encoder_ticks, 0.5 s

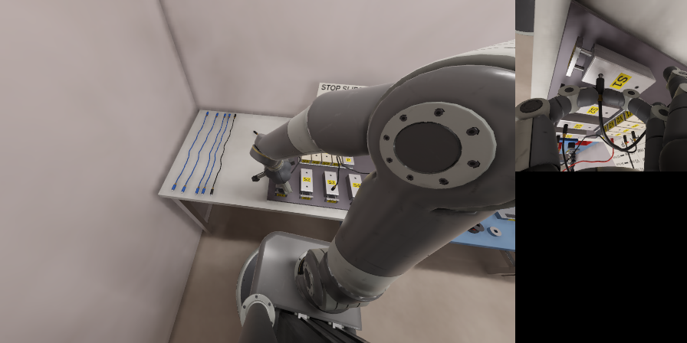R joints -17 7 22 137 -50 48 28, 397 141 901, 24 -27 -93, 87 49 8, 5, tips 0 -16 159, 30 95 177, 0 12 161, -30 95 176. Torso joints 691. Base. Head 13 57. Camera 8 172 1547, 53 12 -84, 22 -98 0
1852,2133,2298,3611,1477,2596,2361,5,0,-16,159,30,95,177,0,12,161,-30,95,176,691,0,0,2048,2191,2698

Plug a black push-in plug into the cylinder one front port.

1930,2134,2299,3585,1674,2561,2134,0,0,3,146,30,94,177,0,-16,140,-30,94,176,691,0,0,2048,2191,2698
